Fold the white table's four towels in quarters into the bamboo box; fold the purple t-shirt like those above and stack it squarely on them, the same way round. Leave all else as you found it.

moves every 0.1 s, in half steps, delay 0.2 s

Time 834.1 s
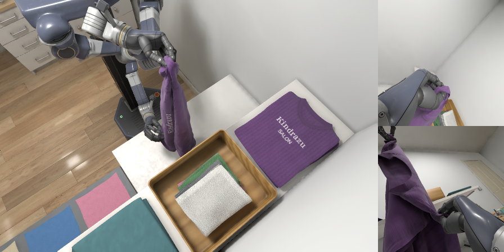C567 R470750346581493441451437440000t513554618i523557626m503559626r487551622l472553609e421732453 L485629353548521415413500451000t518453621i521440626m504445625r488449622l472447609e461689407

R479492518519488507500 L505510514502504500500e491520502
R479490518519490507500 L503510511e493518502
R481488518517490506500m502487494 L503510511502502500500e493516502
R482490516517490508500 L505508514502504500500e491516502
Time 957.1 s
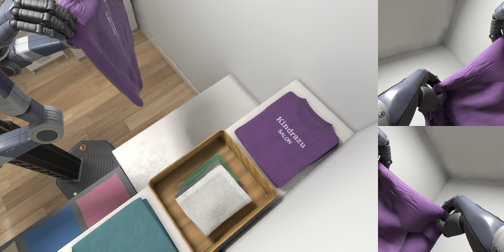C567 R439586345588547507547412507004t517543621i522562626m504560625r487557622l472557610e390659321 L439586398588547492453588508002t518457622i522439626m504440625r487445622l472444609e394660414

hold
hold
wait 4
B501503498
B504507495
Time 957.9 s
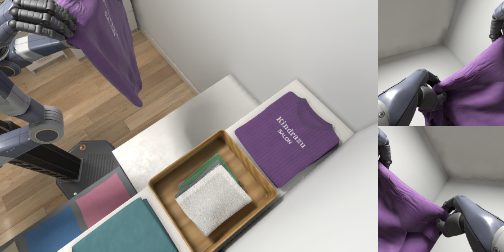C567 R439586345588547507547412507004t517543621i522562626m504560625r487557622l472557610e390659321 L439586398588547492453588508002t518457622i522439626m504440625r487445622l472444609e394660414

B508512491
B511517487
B513522483
B516526479
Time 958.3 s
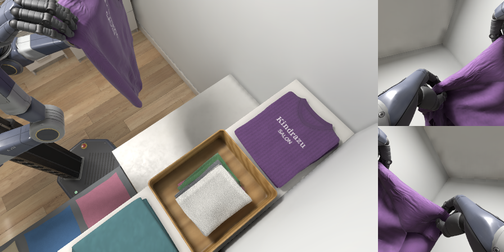C567 R442586346588547504547412505004t517543621i522562626m504560625r487557622l472557610e392659324 L443586398588547490454588509002t518457622i522439626m504440625r487445622l472444609e399660416

B519530476
B521534473
B523538470
B526541467
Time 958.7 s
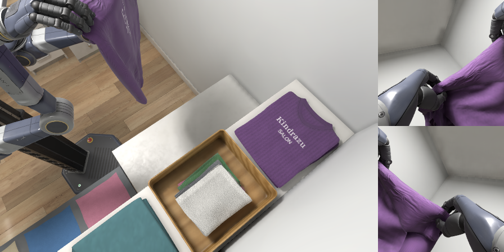C567 R449586349588547499547412503004t517543621i522562626m504560625r487557622l472557610e397660329 L454586401587547484454588512002t518457622i522439626m504441625r487445622l472444609e408660420

B529544465
B531548462
B533551460
B534553458
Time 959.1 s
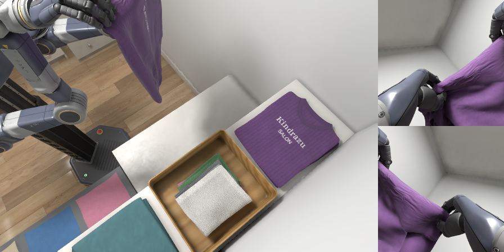C567 R462586352587547488547412497004t516543621i522562626m504560625r487557622l472557610e410659340 L474586404584547474456588517002t519457622i522439626m504441625r487445622l472444609e433660429

B536555456
B537557454
B538558453
B539559452
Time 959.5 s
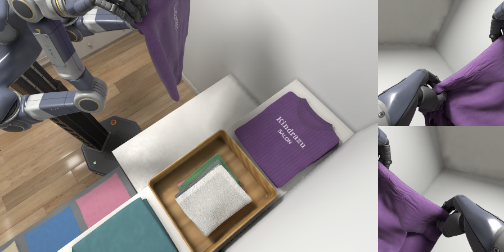C567 R479586355585547476547412491004t516543621i522562626m504560625r487557622l472557610e425659349 L497586405580547463459588523002t519457622i522439626m504441625r487445622l472444609e460660435

B540560452
B540561452
B539561452
B539560452
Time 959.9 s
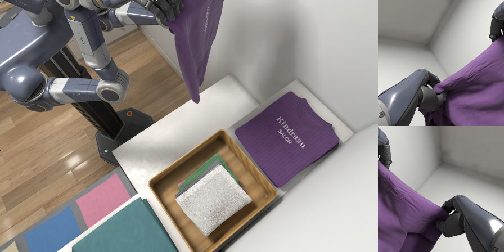C567 R497586355580547464545412484004t516543621i522562626m504560625r487557622l472557610e443659357 L522586402573547451462588529002t519457622i522439626m504441625r487445622l472444609e490660436

B539559453
B538558454
B536556455
B535554456
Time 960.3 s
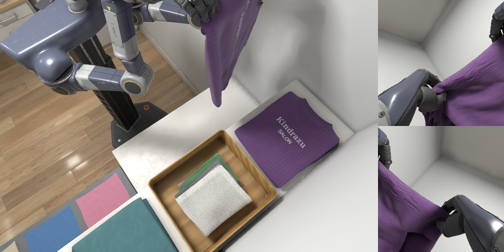C567 R515586353574547453542412477004t516543622i522562626m504560625r487557622l472557610e461659363 L547586395566547441467588534002t519457622i522439626m504441625r487445622l472444609e520660434

B534552458
B533550460
B530547462
B528544465
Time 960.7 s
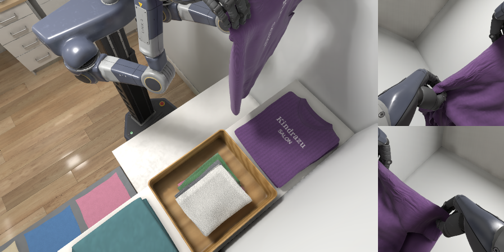C567 R530586348567547443539412472004t516543622i522562626m504560625r487557622l472557610e478659365 L567586385557547433472588538002t519457622i522439626m504441625r487445622l472444609e545660428

B526541468
B523537471
B520533474
B518529477
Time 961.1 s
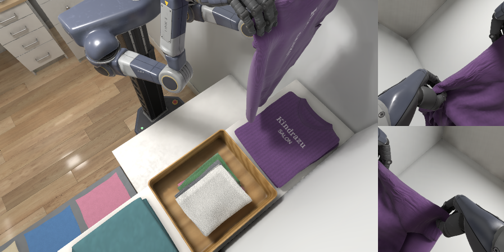C567 R540586343562547437536412469004t516542622i522562626m504560625r487557622l472557610e488659365 L581586378551547428475588540002t519457622i522439626m504441625r487445622l472444609e561660422

B515524481
B512519484
B509515488
B507511492
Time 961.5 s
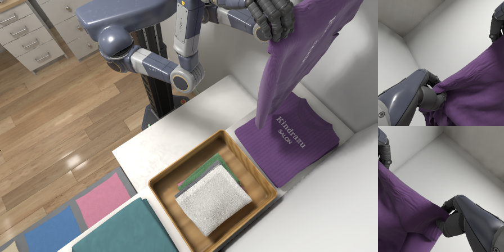C567 R548586339557548433534412466004t515542622i522562626m504560625r487557622l472557610e499659365 L591586370545547425478588542002t519457622i522439626m504441625r487445622l472444609e576660416

B504506496
hold
hold
hold
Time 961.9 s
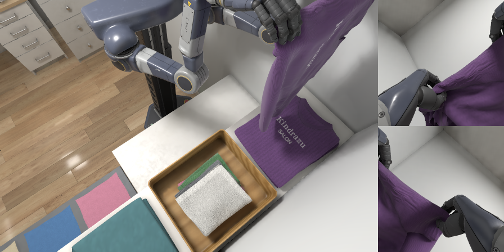C567 R550586338556547432533412466004t515542622i522562626m504560625r487557622l472557610e501659364 L593586369544547424479588543002t519457622i522439626m504441625r487445622l472444609e579660414

hold
hold
hold
hold
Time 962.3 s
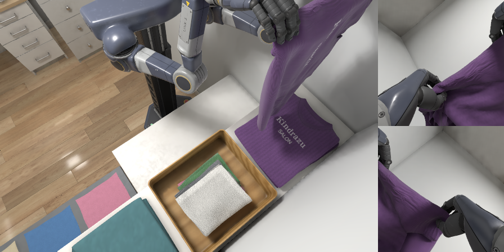C567 R549586338556547432533412466004t515542622i522562626m504560625r487557622l472557610e501659365 L592586369544547424479588542002t519457622i522439626m504441625r487445622l472444609e579660414

hold
hold
hold
L496498501
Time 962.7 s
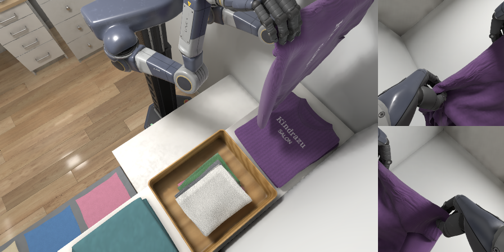C567 R549586338556547432533412466004t515542622i522562626m504560625r487557622l472557610e501659365 L593586369544547424479588543002t519457622i522439626m504441625r487445622l472444609e579660414

hold
hold
hold
hold
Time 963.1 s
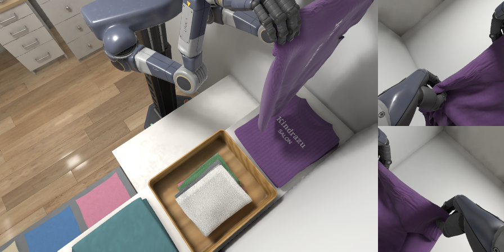C567 R549586338556547432533412466004t515542622i522562626m504560625r487557622l472557610e501659365 L593586369544547424479588542002t519457622i522439626m504441625r487445622l472444609e579660414

hold
hold
hold
hold
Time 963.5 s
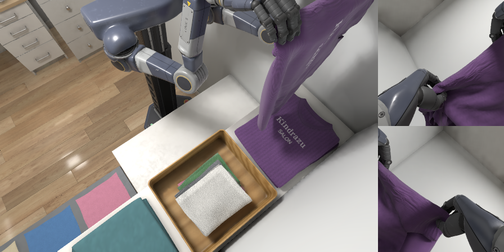C567 R549586338556547432533412466004t515542622i522562626m504560625r487557622l472557610e501659365 L593586369544547424479588543002t519457622i522439626m504441625r487445622l472444609e579660414

hold
hold
hold
hold
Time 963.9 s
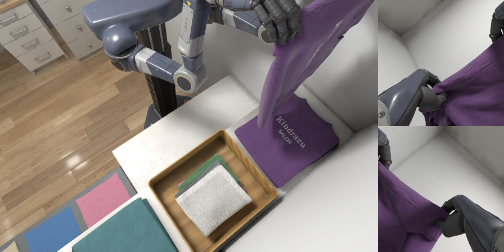C567 R549586338556547432533412466004t515542622i522562626m504560625r487557622l472557610e501659365 L593586369544547424479588543002t519457622i522439626m504441625r487445622l472444609e579660414

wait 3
R496500501
R498502500 L498502500
R503506497 L502506499
R510512494 L510512494
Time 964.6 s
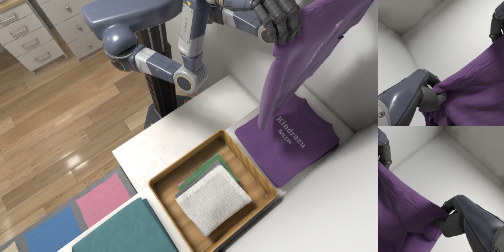C567 R549586338556547432533412466004t515542622i522562626m504560625r487557622l472557610e501660364 L593586369544547424479588542002t519457622i522439626m504441625r487445622l472444609e579660414

R515518491502500500500 L517518490502500500500
R518522486 L520522486
R521524482 L521524482501500502500
R518524478502502500500 L518524478
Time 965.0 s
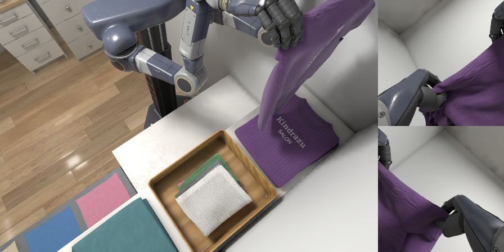C567 R553590336556548433533412465004t515542622i522562626m504560625r487557622l472557610e502663364 L596590367544548424479588543002t519457622i522439626m504441625r487445622l472444609e580664414

R514524475 L514524477
R512524474 L514524475502500500500
R512524474502500500500 L515522473
R513522472 L513522472
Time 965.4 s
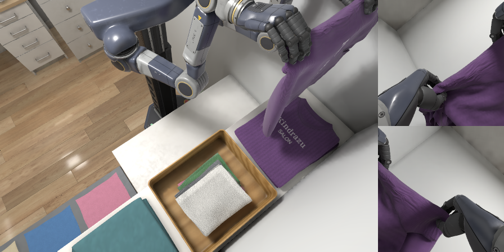C567 R557595332555549433534413464004t515542622i522562626m504560625r487557622l472557610e502667363 L601595362544549425478587544002t519457622i522439626m504441625r487445622l472444609e580669413

R515522471 L515522473500500500500
R515522471502500500500 L515520471502500500500
R515522473 L515522471
R515522473 L515522473502500500500
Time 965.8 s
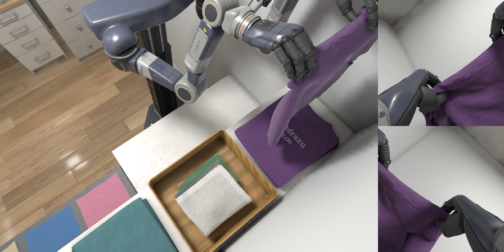C567 R561600325555550433534414463004t515542622i522562626m504560625r487557622l472557610e501671361 L605600356543550425477587545002t519457622i522439626m504441625r487445622l472444609e580674412

R515524473502500500500 L514524475
R514524475 L514524475500500502500
R514524475 L514524475500500502500
R515526473502500500500 L514524475502500500500
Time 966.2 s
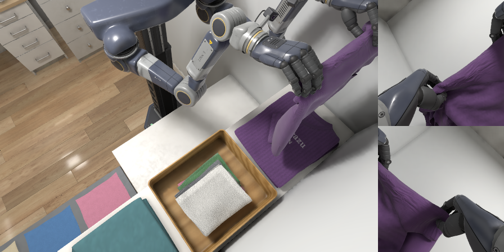C567 R566607318554552434535415461004t515542622i522562626m504560625r487557622l472557610e501675359 L610607349543552426477586546002t519457622i522439626m504441625r487445622l472444609e579679412

R512524474 L514524475
R512524476 L512524474502500500500
R514526475501500502500 L512524474
R514526475 L514526475502500500500
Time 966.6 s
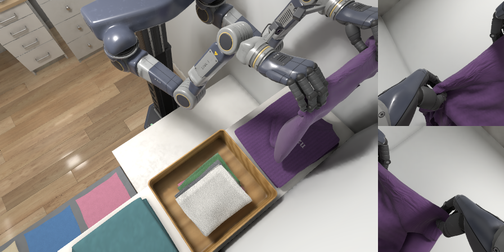C567 R571613312554553435535415461004t515542622i522562626m504560625r487557622l472557610e500679358 L614613343542553427476585547002t519457622i522439626m504441625r487445622l472444609e579682411

R512526474 L514526475
R512526474502500500500 L512526476
R514526475 L512526476501500502500
R514526477 L514526475
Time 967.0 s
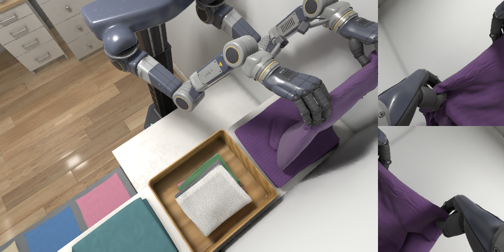C567 R575619306553554435537416460004t515542622i522562626m504560625r487557622l472557610e499681357 L618619337542554427475584548002t519457622i522439626m504441625r487445622l472444609e578686411

R512526476 L514524477
R512526476500500500500 L514526477
R512526476502500500500 L512526476
R512524478 L512522478500500500500
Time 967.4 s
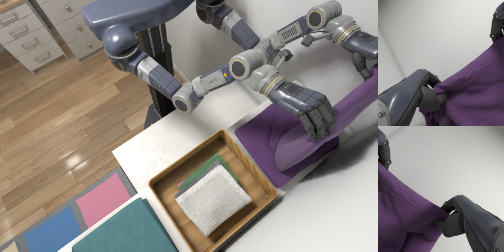C567 R579625300553555436537417459004t515542622i522562626m504560625r487557622l472557610e498683356 L623625331541555428474583549002t519457622i522439626m504441625r487445622l472444609e577688410

R509520482 L509518482502500500500
R505512489 L505514489
R501506494 L501508494
hold
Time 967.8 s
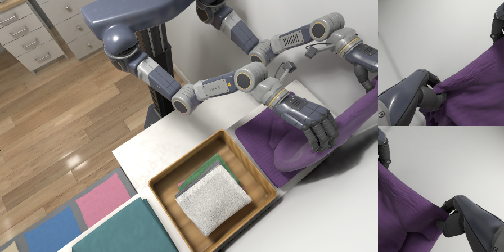C567 R582630296553556436537417458004t515542622i522562626m504560625r487557622l472557610e498684356 L626630326541556428474583550002t519457622i522439626m504441625r487445622l472444609e577689410

L496498501
hold
hold
hold
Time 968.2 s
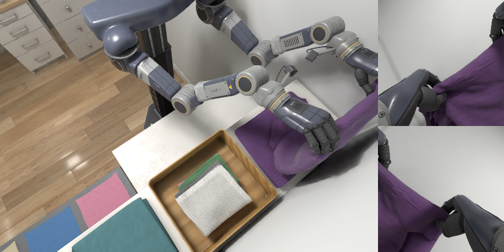C567 R583631295553556436537417459004t515542622i522562626m504560625r487557622l472557610e498685356 L626631325541556428474583550002t519457622i522439626m504441625r487445622l472444609e577690410

hold
hold
hold
hold
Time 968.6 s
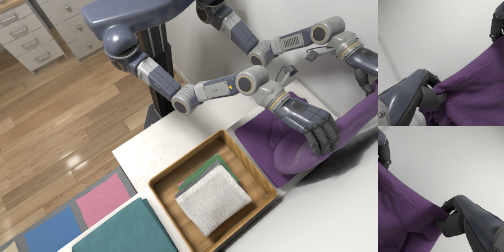C567 R583631295553556436537417458004t515542622i522562626m504560625r487557622l472557610e498685356 L626631325541556428474583550002t519457622i522439626m504441625r487445622l472444609e577690410

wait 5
R499500498 L499498498
R504502491 L504502491
R509508482502500500500 L511508482
R514516475 L514514477
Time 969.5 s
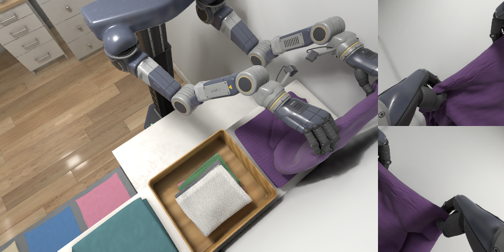C567 R583632294553556436537417458004t515542622i522562626m504560625r487557622l472557610e498684356 L627632325541556428474583550002t519457622i522439626m504441625r487445622l472444609e577689410

R514522475 L512520474
R511524480 L512522478
R505518487 L505518487
R499512494 L501512496
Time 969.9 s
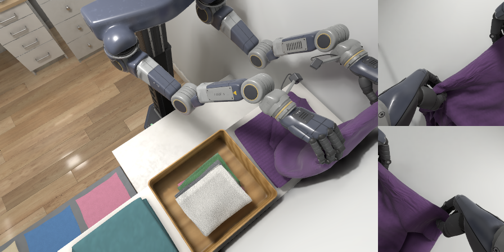C567 R587636289553557437538418458004t515542622i522562626m504560625r487557622l472557610e498683355 L631636319541556428474583550002t519457622i522439626m504441625r487445622l472444609e576689409

R496510499 L498508501
R495510503 L495510503
R493518504 L495518505
R493528504 L495528505
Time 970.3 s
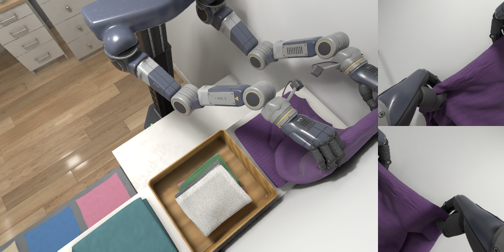C567 R588639287553557437538418458004t515542622i522562626m504560625r487557622l472557610e497685355 L632639318541556428474583550002t519457622i522439626m504441625r487445622l472444609e576691409

R492536506 L492536506
R491538510 L489538510
R488538514 L488536514
R486536517498500500500 L487534518498502500500
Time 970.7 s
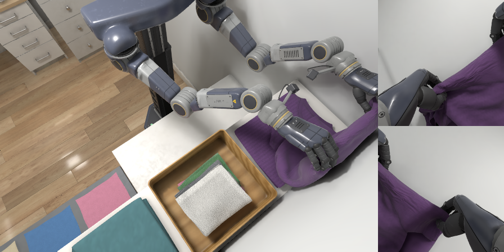C567 R588645288553557437538418458004t515542622i522562626m504560625r487557622l472557610e497690355 L631645318541556428474583550002t519457622i522439626m504441625r487445622l472444609e575696410

R483534520 L485534521
R480534524499500498500 L482534522499500498500
R479534526499500498500 L479532526499500498500
R479532526498500500500 L477532525
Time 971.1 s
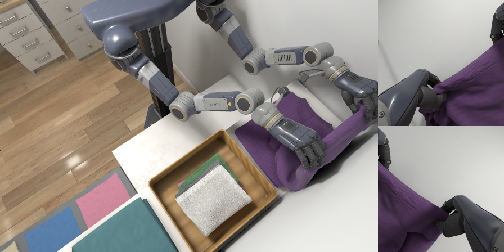C567 R585654292553556436537417459004t515542622i522562626m504560625r487557622l472557610e494703357 L629654322541555427474583549002t519457622i522439626m504441625r487445622l472444609e573709414

R479530528498500500500 L479532526498500500500
R479532528 L479532528
R481532526499500498500 L479532526499500498500
R482532524 L482530524
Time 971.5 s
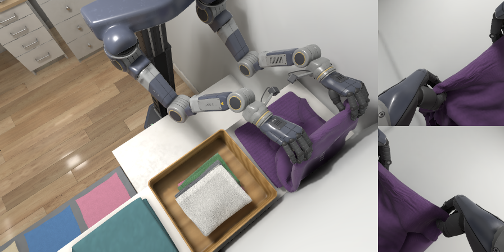C567 R581661297554554435537416460004t515542622i522562626m504560625r487557622l472557610e491711359 L625661327542554427475584548002t519457622i522439626m504441625r487445622l472444609e571716417

R482532524498500500500 L482530524498500500500
R479532526 L481532526
R479532526498500500500 L481532526498500500500
R481530526499500498500 L479530526
